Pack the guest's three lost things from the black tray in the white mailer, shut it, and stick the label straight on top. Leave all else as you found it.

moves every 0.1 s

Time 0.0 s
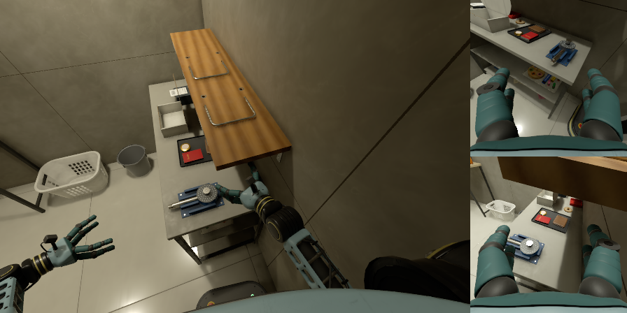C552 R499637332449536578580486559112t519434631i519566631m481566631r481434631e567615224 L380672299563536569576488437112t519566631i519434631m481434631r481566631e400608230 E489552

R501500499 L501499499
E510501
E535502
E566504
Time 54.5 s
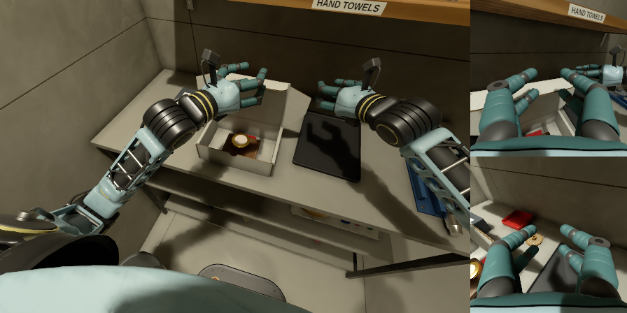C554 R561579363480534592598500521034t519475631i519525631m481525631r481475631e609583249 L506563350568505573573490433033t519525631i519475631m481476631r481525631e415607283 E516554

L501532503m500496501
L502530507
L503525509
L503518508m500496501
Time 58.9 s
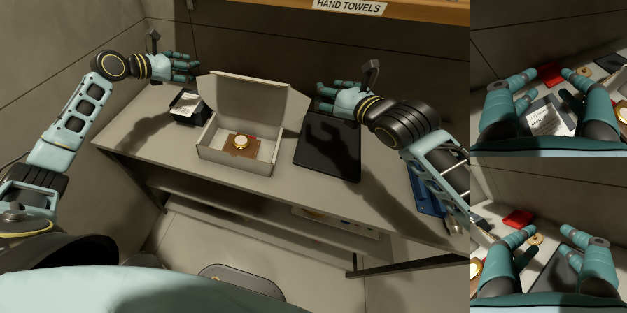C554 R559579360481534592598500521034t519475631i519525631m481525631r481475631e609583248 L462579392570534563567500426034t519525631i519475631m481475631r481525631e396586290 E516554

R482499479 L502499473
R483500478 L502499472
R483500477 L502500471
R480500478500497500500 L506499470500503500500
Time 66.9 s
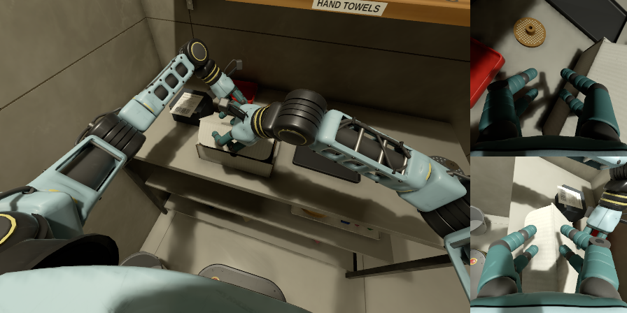C554 R491588336444562555531455584034t519475631i519525631m481525631r481475631e589574276 L503609380563577496522477405034t519525631i519475631m481475631r481525631e433577315 E516554

R502509505520500493500
R503509506517500494500r500501501
R503509506514500496500 Lr500501501
R502508505510500497500
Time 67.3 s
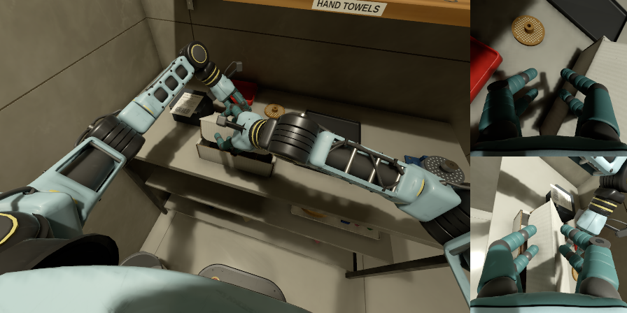C554 R492590338447554566528437573034t519475631i519525631m481525631r481475631e590577274 L503609380563577496522477405034t519525631i519475631m481475631r481524631e433578315 E516554

R502508504r500501500 Lr500502501
R501509502504500499500
R500511499503500499500
R499512496501500499500
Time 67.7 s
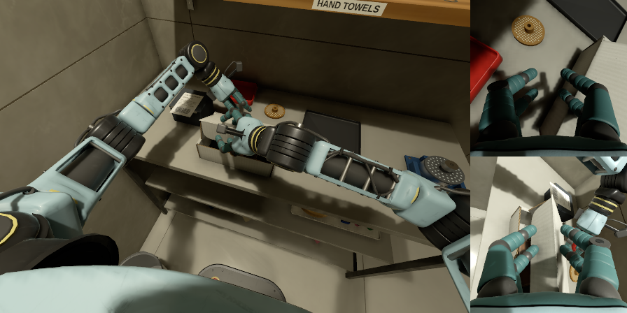C554 R492593339448551569527433570034t519475631i519525631m481526631r481475631e590579273 L503609380563577496522477405034t519525631i519475631m481475631r481524631e433578315 E516554

R498512494498500500500 Lr500503501
R498511491492500503500
R497509490486500505500m500498500e500499501
R497509490481500507500m500496499e500496503
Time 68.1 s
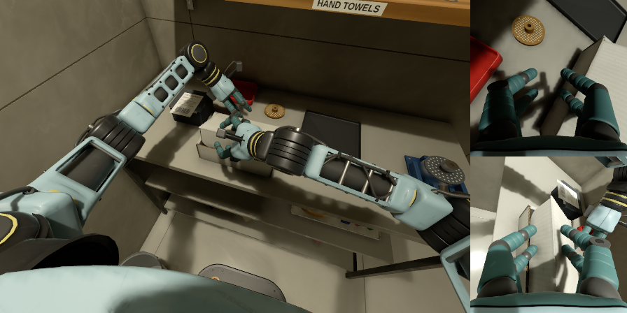C554 R491597336447556563529442576034t519475631i519525631m481530632r481473632e590580272 L503609380563577496522477405034t519525631i519475631m481475631r481525631e433578315 E516554

R497509491480500507500m500494499e498495504
R497512491482500506500m500492499
R497514491485500505500m500492499r500500499 Lr500502500
R498517492m500491499 Lr500500499
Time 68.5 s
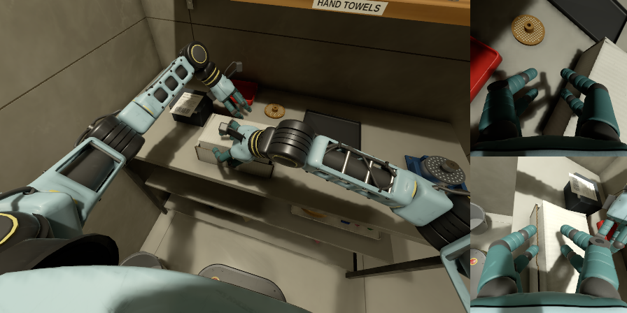C554 R490601333443564551532460586034t519475631i519525631m481527631r481475631e590579272 L503609380563577496522477405034t519525631i519475631m481475631r481527632e433578315 E516554

R499518494 Lr500499499
R500515496m500493499
R500511498 Lr500499500
Rm500494498
